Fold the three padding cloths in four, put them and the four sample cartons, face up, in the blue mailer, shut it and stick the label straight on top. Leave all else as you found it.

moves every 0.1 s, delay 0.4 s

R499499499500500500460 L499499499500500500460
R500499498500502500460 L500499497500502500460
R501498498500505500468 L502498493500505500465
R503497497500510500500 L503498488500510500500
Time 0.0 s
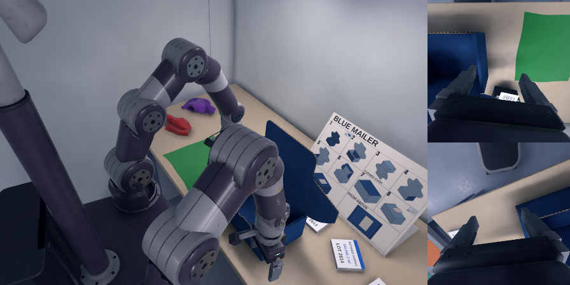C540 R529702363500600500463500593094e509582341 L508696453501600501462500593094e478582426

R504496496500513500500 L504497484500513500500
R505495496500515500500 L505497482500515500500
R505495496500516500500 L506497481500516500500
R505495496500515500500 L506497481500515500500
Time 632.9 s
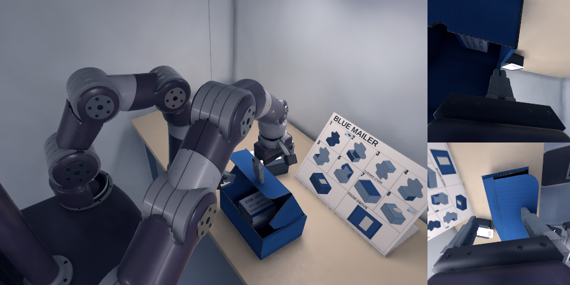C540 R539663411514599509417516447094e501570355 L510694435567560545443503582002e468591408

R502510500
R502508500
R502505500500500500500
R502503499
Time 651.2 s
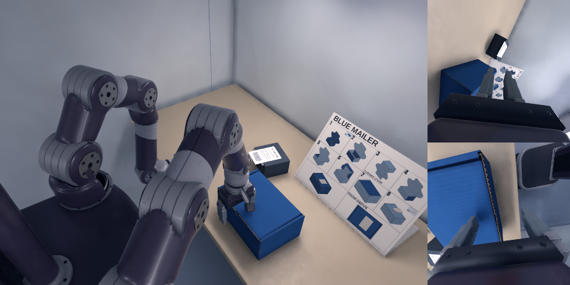C540 R512703404502600502416503446094e496588367 L488696452582534546518408535024e443608431

R502489501 L509508511512507503500
R509487505501500498500 L514512515507506497500
R518484510502500497500 L521515520501505490500
R524484514503500496500 L525518522497504488500
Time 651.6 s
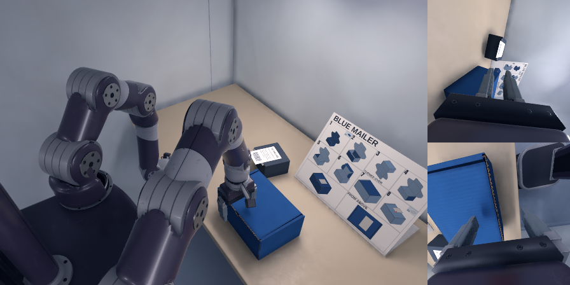C540 R512699405503600502416504446094e495585366 L491699458586529543527404512024e441613433

R527485516502500497500 L526518522497504490500
R528487516502500497500 L528516520498503491500
R527489515503500496500 L530513519499502491500
R526490515503500495500 L533510516500501492500
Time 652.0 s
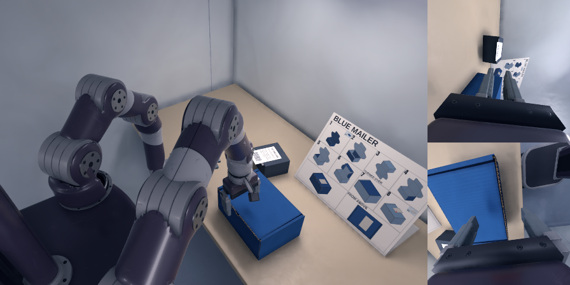C540 R517693407506600504416508446094e496582365 L498704465591520537522402499024e441625435

R524492513503500496500 L534508512500500495500
R519494510503500496500 L529505508500499497500
R513497506502500497500 L521502504501499497500
R506497503 L511500501
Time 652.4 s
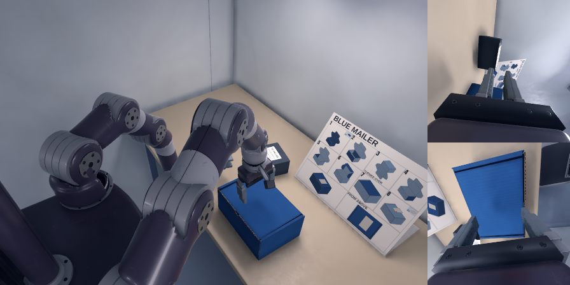C540 R529688415511599507416514447094e500584364 L511712475595507530507400501024e445644435

hold
hold
hold
hold
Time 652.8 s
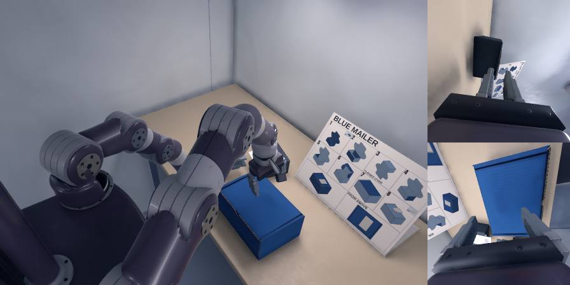C540 R538685420517598510417520447094e502587364 L524715479595500530500400499024e449657430

hold
hold
L500497498
hold
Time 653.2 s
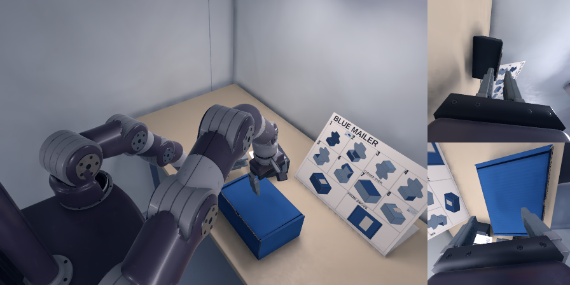C540 R538685420517598511417520447094e502588364 L525715479595500530500400500024e449658429

L500498499
hold
hold
hold
Re500503500 Le502497503
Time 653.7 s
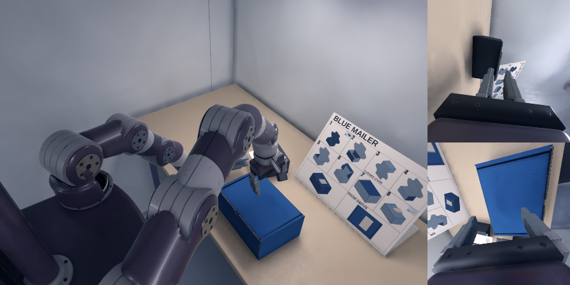C540 R538685420517598511417520447094e502588364 L525715479595500530500400500024e449657429

R500498499e500505498 L500497498e503495505
Re499506497 Le503496505
Re499507497 L500498499e503497505
Re499508497 Le503497505
Re499508497 Le503498505
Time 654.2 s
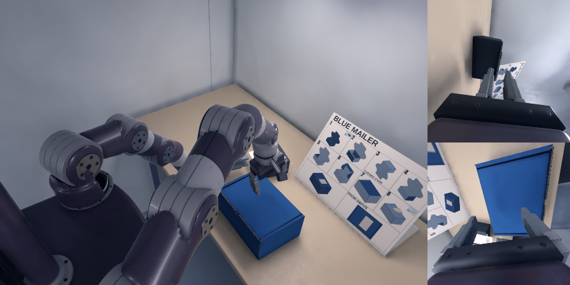C540 R538685420517598511417520447094e502588364 L525715479595500530500400500024e450657430

R500499498e499509497 Le502499504
R500500499e499509497 Le502500503
Re499507498 L500499499e501501502
hold
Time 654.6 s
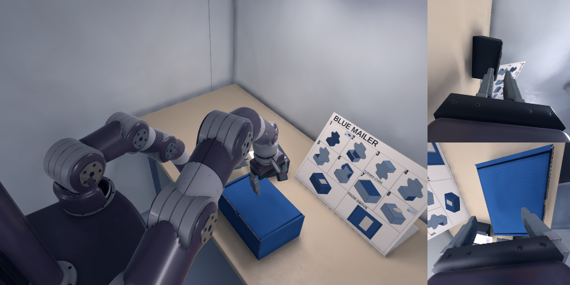C540 R539685420517598511417520447094e502590363 L525715479595500531500400500024e451655432

hold
hold
hold
hold
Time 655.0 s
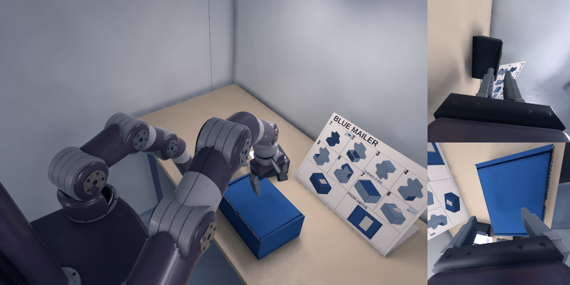C540 R539685420517598511417520447094e501593361 L525715479595500531500400500024e452654434

L501499499
L502499499
L503498500
L504498500
L505499500
L505499501
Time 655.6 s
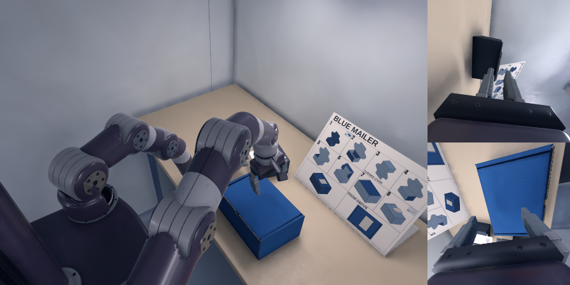C540 R539685420517598511417520447094e501593361 L526715479595500530500400500024e452655434

L505499501
L505499500
L504499500
L504499501
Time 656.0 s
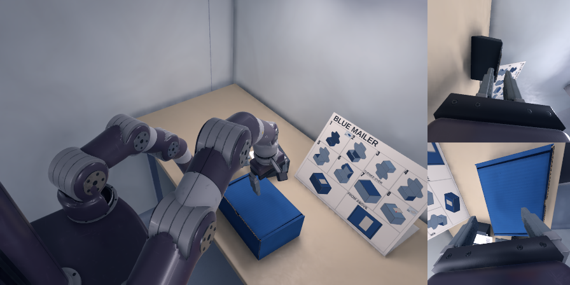C540 R539685420517598511417520447094e501593361 L528715480595500530500400500024e453655433

L505499501
L505498501
L504498500
L504499500
